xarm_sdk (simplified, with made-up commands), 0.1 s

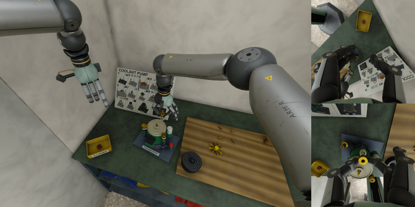R 630 -48 1045, 0 0 -100, -23 -97 0, 19, tips 0 -20 144, 23 78 145, 0 17 146, -23 78 145. L 588 251 1225, 0 0 -100, 87 49 0, 35, tips 0 27 145, 23 -26 146, 0 -26 146, -23 -103 129. Base. Head -1 45. Camera 138 0 1618, 70 -1 -71, -2 -100 0
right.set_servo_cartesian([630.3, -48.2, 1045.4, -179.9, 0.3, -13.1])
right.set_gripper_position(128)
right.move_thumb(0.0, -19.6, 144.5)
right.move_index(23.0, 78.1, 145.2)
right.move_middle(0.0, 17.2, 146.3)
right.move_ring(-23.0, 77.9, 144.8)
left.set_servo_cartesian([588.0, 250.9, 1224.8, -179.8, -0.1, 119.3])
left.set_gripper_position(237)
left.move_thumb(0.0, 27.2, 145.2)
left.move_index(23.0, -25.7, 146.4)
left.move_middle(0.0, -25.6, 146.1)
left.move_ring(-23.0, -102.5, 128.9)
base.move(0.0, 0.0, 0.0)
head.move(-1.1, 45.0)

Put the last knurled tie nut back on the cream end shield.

right.set_servo_cartesian([630.0, -48.0, 1034.5, -179.9, 0.3, -13.0])
right.set_gripper_position(28)
right.move_thumb(0.0, -11.5, 141.8)
right.move_index(23.0, 78.3, 145.2)
right.move_middle(0.0, 4.0, 141.1)
right.move_ring(-23.0, 78.0, 144.7)
left.set_servo_cartesian([588.1, 250.6, 1224.8, -179.8, -0.2, 119.3])
left.move_thumb(0.0, 27.0, 145.3)
left.move_index(23.0, -26.1, 146.3)
left.move_middle(0.0, -25.8, 146.0)
left.move_ring(-23.0, -102.6, 128.8)
base.move(0.1, -0.1, 0.0)
